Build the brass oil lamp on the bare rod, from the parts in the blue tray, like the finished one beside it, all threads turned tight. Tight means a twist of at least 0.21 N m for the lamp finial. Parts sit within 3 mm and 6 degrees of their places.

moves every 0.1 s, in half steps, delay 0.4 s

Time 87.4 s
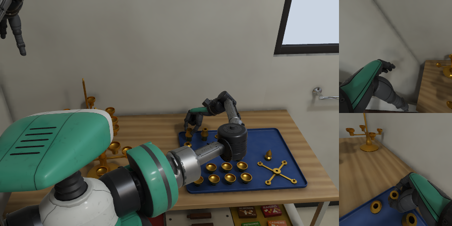C536 R526729532464589472437500578011t515529625i516566626m506543574r490540566l479539560e552673447 L390597464491599508575512435096t515512623i521394624m504394625r487393622l472396602e385610388

Rm500500497r500500497
Rm500500497r500500497l500500498
Ri503481493m500500497r500500497l500500498
hold
R500498500m500500497r500501498l500501498
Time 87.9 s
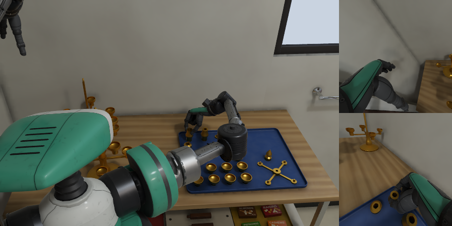C536 R526729531464589472438500578009t515530624i516564625m506544570r490540562l479540555e552673447 L390597464491599508575512435096t515512623i521394624m504394625r487393622l472396602e385610388

R500494500
R500486500
R498472499m500501498r500501499l500501499
R496454501
R481432501
R460416504r499501499
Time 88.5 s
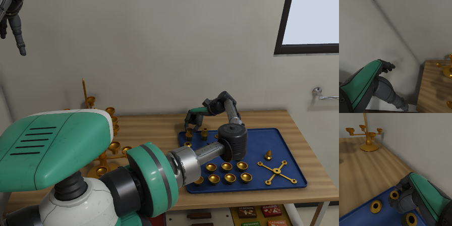C536 R527729532464589472438500578009t515530624i516563625m506544565r490541558l478541552e552673447 L390597464491599508575512435096t515512623i521394624m504394625r487393622l472396602e385610388

R432420507
R411430510
R398438510
R398440510
R398438510
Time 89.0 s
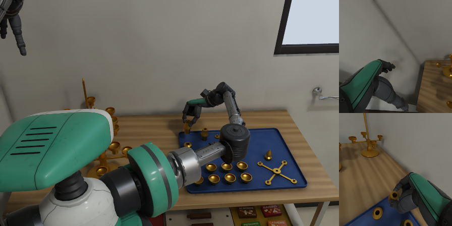C536 R524718532464589472438500578009t514530624i516563625m506545563r490542557l478542551e553673445 L390597464491599508575512435096t515512623i521394624m504394625r487393622l472396602e385610388

R400438509
R400438509
R400440511e466466535
R400440511t504520494r500501499e459458537 Le494494498
R400438511e453456537
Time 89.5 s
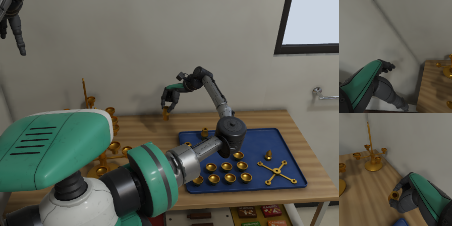C536 R498699535465589471437500578009t514530624i516563625m506545563r490542556l478542551e549669451 L390597464491599508575512435096t515512623i521394624m504394625r487393622l472396602e385610388

R400440509e449460538
R400438511e446462533
R400436511e438454533
R400438509
R400438509
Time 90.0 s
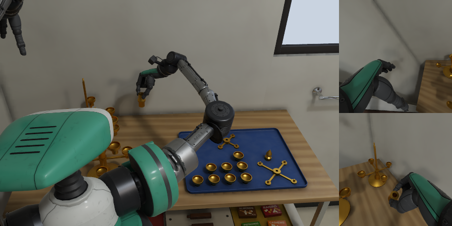C536 R472684538465589471437500578009t515530624i516564625m506545563r490543556l478542551e540659460 L390597464491599508575512435096t515512623i521394624m504394625r487393622l472396602e384609388

R400440509
R398438510
R400438511
R402440510
R409446509
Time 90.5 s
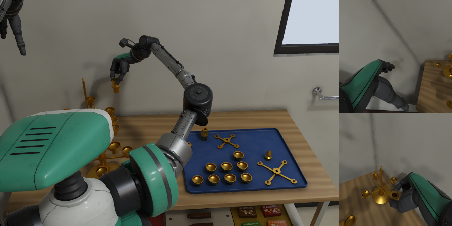C536 R446668541465589471437500578009t515530624i516564625m506545563r490543556l478542551e522649469 L390597464491599508575512435096t515512623i521394624m504394625r487393622l472396602e385610388

R430468506502502501500
R456492503
R483502502
hold
hold
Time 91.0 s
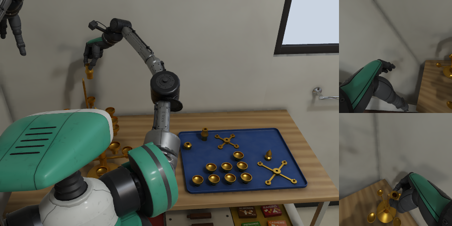C536 R423654544465589471437500578009t516530624i516564625m506545563r490543556l478542551e495641473 L390597464491599508575512435096t515512623i521394624m504394625r487393622l472396602e385610388

hold
hold
R500498500
R502504501501500498500
R501518502501500496500
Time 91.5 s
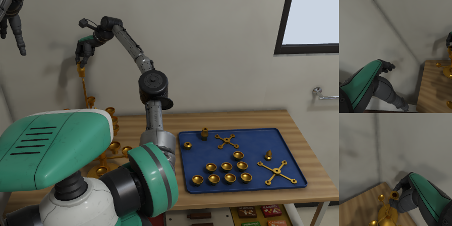C536 R415653545464589472438500578009t516530624i516564625m506545563r490543556l478542551e489640473 L390597464491599508575512435096t515512623i521394624m504394625r487393622l472396602e385610388

R501528502e513502499
R502532501
R502528499
R501532498
R501544498
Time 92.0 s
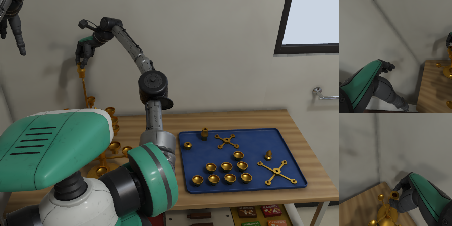C536 R415654545465590472438500578009t516530624i516564625m506545563r490543556l478542551e489641473 L390597464491599508575512435096t515512623i521394624m504394625r487393622l472396602e385610388

R500564500
R502584501
R502594501e530530506
R502598501
R501598498
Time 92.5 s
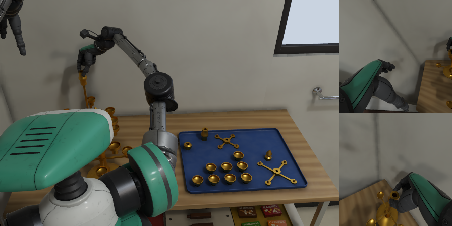C536 R415664545466590472438500578009t516530624i516564625m506545563r490543556l478542551e495643474 L390597464491599508575512435096t515512623i521394624m504394625r487393622l472396602e385610388

R501588498
R500570500
R500550500
R501534498t501520493
R502520499t500510497i501490497e499502502
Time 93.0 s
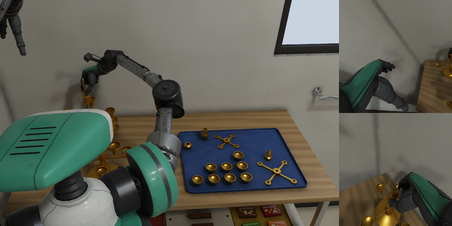C536 R415688546466590472438501578009t516530624i516563625m506545563r490543556l478542551e501652476 L390597464491599508575512435096t515512623i521394624m504394625r487393622l472396602e385610388

Rt501500500i500499500
Rt501499500i500501500
Rt500499500i500501500
R500500500t500499500i500502500
Rt500498500i500502500
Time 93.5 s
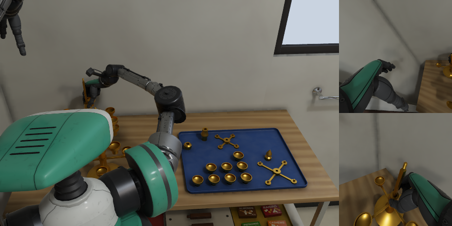C536 R415702546466590472438501578010t515530624i515564625m506545563r490543556l478542551e503657477 L390597464491599508575512435096t515512623i521394624m504394625r487393622l472396602e385610388

Rt500492500i500508500m500500502r500499504l501498502
Rt500490500i500510500m500500506l501497503
Rr500498507l500498505
Rt500497500m500500506
Rm500499505r500500503
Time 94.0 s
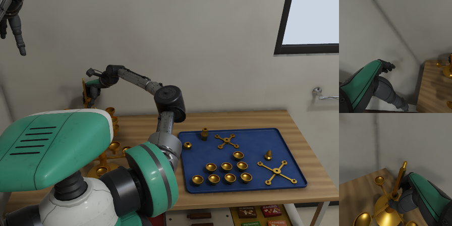C536 R415702546466590473438500579014t516527625i515566626m506545563r490543556l478542551e502657477 L390597464491599508575512435096t515512623i521394624m504394625r487393622l472396602e385609388

Rm500499505r500500502l501500502
Rr500500502
Rl501500502
Rr500500502l500500502
hold
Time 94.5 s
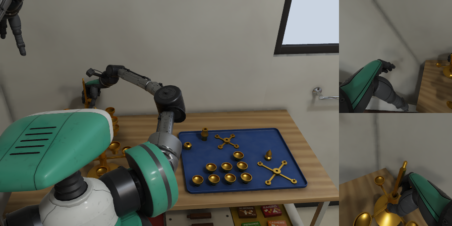C536 R415702546466590473438501579028t516517625i515576626m506544571r490541563l478539556e502657477 L390597464491599508575512435096t515512623i521394624m504394625r487393622l472396602e385609388

hold
R520492509
R543486517
R576488512501504498500
R598494497502506499500
R613500480502508499500e604500467
R612506465500510500500e609506456
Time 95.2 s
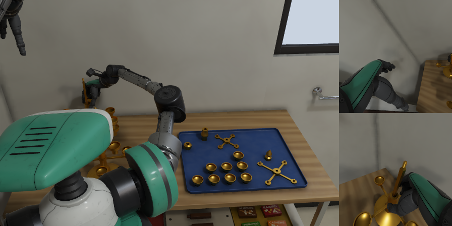C536 R416701546466590473438501579028t516517625i515577626m506543574r490541566l478539559e503657477 L390597464491599508575512435096t515512623i521394624m504394625r487393622l472396602e385609388

R608510458500510500500e607516447
R609510456501510498500e600526443
R608510458501510498500e591534437
R610512459499510498500e581540434
R610512459499508498500
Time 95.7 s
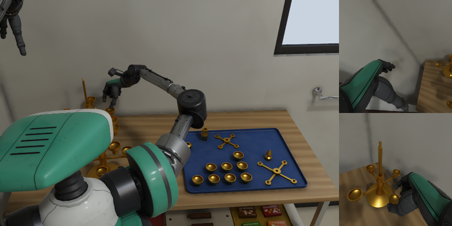C536 R441701544465591476443500582028t516517625i515577626m506543574r490541566l478539559e524658470 L390597464491599508575512435096t515512623i521394624m504394625r487393622l472396602e385610388

R610510459499508498500t500498500i500502500
R610510459501510498500
R611510457501510498500e545554423
R610510459501510498500e537556423
R610510459498510499500
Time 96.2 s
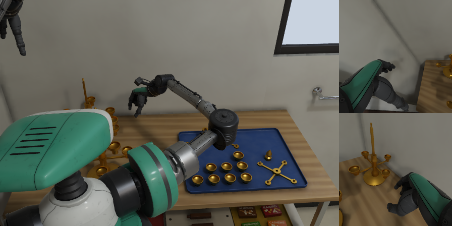C536 R468704533464591480451500587028t516517625i515577626m506543574r490541566l478539559e547667454 L390597464491599508575512435096t515512623i521394624m504394625r487393622l472396602e385610388

R612512459499510498500
R612512459499508498500
R610512459501508498500e511534433
R610510459501510498500e507532434
R612510459499510498500e503528441
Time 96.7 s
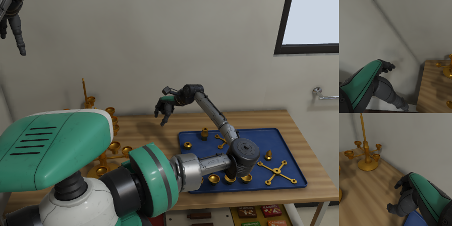C536 R496707522462591484459500591030t516516625i515578626m506543574r490541566l478539559e558681433 L390597464491599508575512435096t515512623i521394624m504394625r487393622l472396602e385610388

R612510459499510498500e501520451
R610512459499510498500e498520452
R608510460501510498500
R608510458501510498500
R610512459501510498500
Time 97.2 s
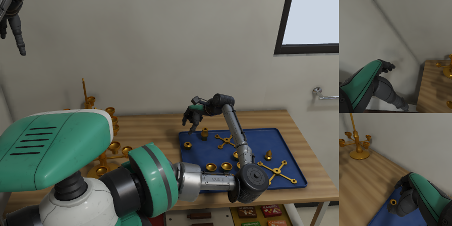C536 R525710512462592488468499595030t516516625i515578626m506543574r490541566l478539559e561689415 L390597464491599508575512435096t515512623i521394624m504394625r487393622l472396602e385610388

R610510461501510498500
R610510461499508498500e499500487
R608510458499510498500e500500492
R608512458501510498500
R610512459501510498500
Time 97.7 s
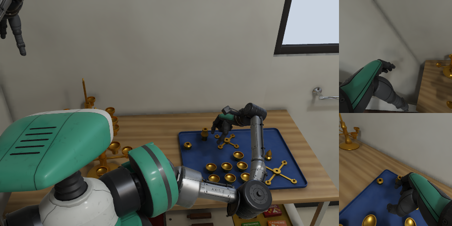C536 R553714501462592492477499597030t516516625i515578626m506543574r490541566l478539559e560693404 L390597464491599508575512435096t515512623i521394624m504394625r487393622l472396602e385610388

R610510461501510498500
R608510460499510498500
R606514460499510498500
R598528464499508498500
R586544471501508496500
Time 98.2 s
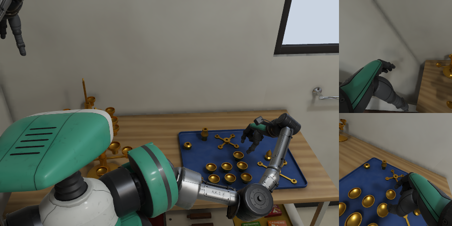C536 R582717490462592495485499599030t516516625i515578626m506543574r490541566l478539559e561692402 L390597464491599508575512435096t515512623i521394624m504394625r487393622l472396602e385610388

R555552481
R525548492499502498500
R506530500
R502510501
hold
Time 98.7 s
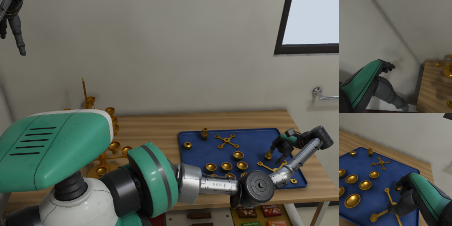C536 R607723480463593499494499600030t516516625i515578626m506543574r490541566l478539559e562686410 L390597464491599508575512435096t515512623i521394624m504394625r487393622l472396602e385610388

hold
hold
R500500500
R500510500
R498528499500502500500
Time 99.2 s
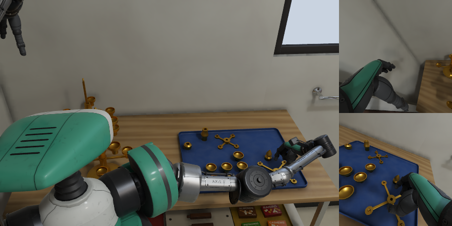C536 R611730479463593498494500600030t516516625i515578626m506543574r490541566l478539559e562686413 L390597464491599508575512435096t515512623i521394624m504394625r487393622l472396602e385610388

R496540499t500506500i500494500
R498544499t500512500i500488500
R500532500t500512500i500488500
R500514500t500502500i500497500
Rt500506498i501493498m500500499r500500499l501500499
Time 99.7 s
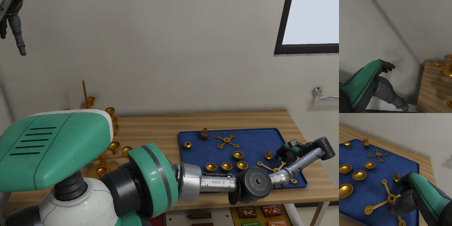C536 R610734479463593498495500600030t516516625i515578626m506543574r490541566l478539559e562687413 L390597464491599508575512435096t515512623i521394624m504394625r487393622l472396602e385610388

Rt501513496i502486496m500500497r500500497l501500498
R500500500t501520494i502480494l501500497
Rm500500497r500500497
Rm500500497r500500497l501500497
Ri503482494m500500497r500500497
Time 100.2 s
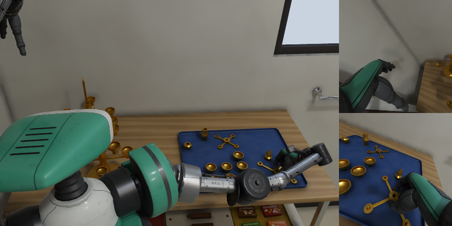C536 R610740479463593499495500600014t516526624i516567625m506543574r490541566l479539559e561690414 L390597464491599508575512435096t515512623i521394624m504394625r487393622l472396602e385610388

Rm500500497r500500497l500500498
Rm500500497r500500497l500500498
hold
R500496500m500500497r500501497l500501498
R500492500
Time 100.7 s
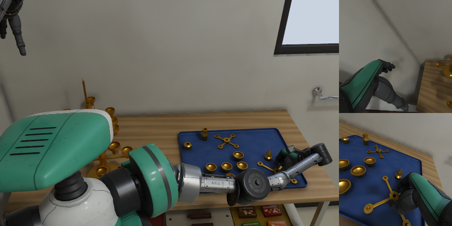C536 R610740479463593499495500600012t515527624i515566625m506544569r490540561l479539555e561690414 L390597464491599508575512435096t515512623i521394624m504394625r487393622l472396602e385610388

R498480499
R496466501m500501498r500501499l500501499
R482446506
R460424512
R433420520r499501499l500501500
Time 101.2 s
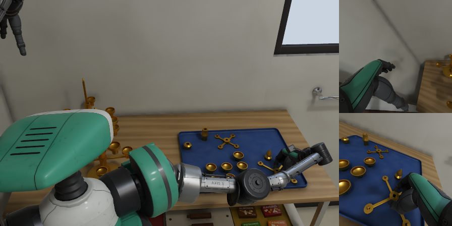C536 R610739479463593499495500600012t515527624i515566625m507544565r490541557l479540552e561690414 L390597464491599508575512435096t515512623i521394624m504394625r487393622l472396602e385610388

R412432527
R401448532
R396454535
R394456534
R394454534
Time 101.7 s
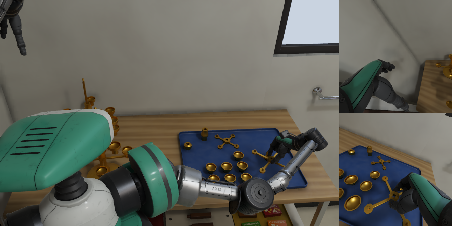C536 R601723482464593498495500600013t515527624i515566625m507545563r490542556l478541551e561690405 L390597464491599508575512435096t515512623i521394624m504394625r487393622l472396602e385610388

R396454535
R396454535
R396454535
R396454533e504494518
R396454533e506490526
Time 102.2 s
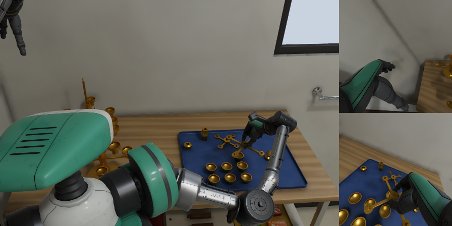C536 R574711491464593498495500600013t515527624i515566625m507545563r490543556l478542551e560692397 L390597464491599508575512435096t515512623i521394624m504394625r487393622l472396602e385610388

R396454533e506488533
R398456533
R398454533
R396454533
R396454533
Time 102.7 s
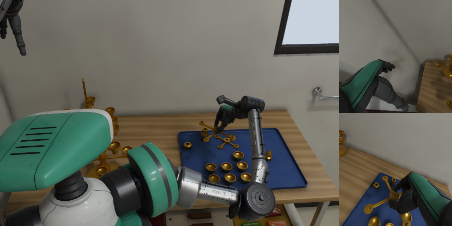C536 R550701499464593498495500600013t515527624i515566625m507545563r490543556l478542551e561690400 L390597464491599508575512435096t515512623i521394624m504394625r487393622l472396602e385610388

R396454533502498501500e499472566
R398454533e490474576
R398454533
R396452533
R396458533
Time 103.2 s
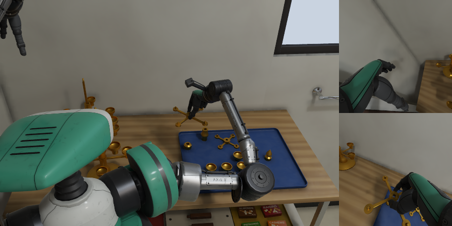C536 R521688509464593498495501600013t515527624i515566625m507545563r490543556l478542551e563683412 L390597464491599508575512435096t515512623i521394624m504394625r487393622l472396602e385610388

R396456533
R396458535
R394460534
R394464532
R394468532
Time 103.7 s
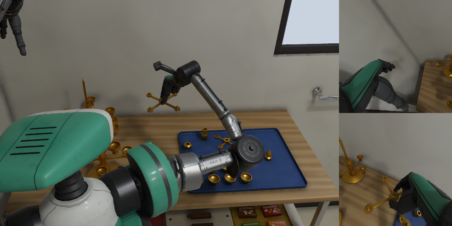C536 R497678517464593498495500600013t515527624i515566625m507545563r490543556l478542551e559674433 L390597464491599508575512435096t515512623i521394624m504394625r487393622l472396602e385609388

R392470534
R391472536
R391476536e421462556
R391480536
R391482536
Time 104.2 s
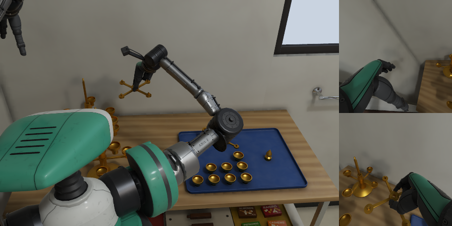C536 R467668527465593498495500600013t515527624i515566625m507545563r490543556l478542551e546664454 L390597464491599508575512435096t515512623i521394624m504394625r487393622l472396602e385609388

R389486535
R392488534
R394488534e398472525
R410496528e413480516
R437506521e440490509
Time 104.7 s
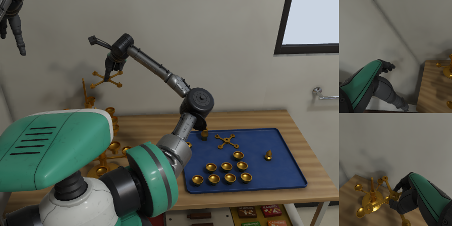C536 R438663537465594497495501600013t515527624i515566625m507545563r490543556l478542551e524655470 L390597464491599508575512435096t515512623i521394624m504394625r487393622l472396602e385610388

R466512512
R488504507
hold
hold
hold
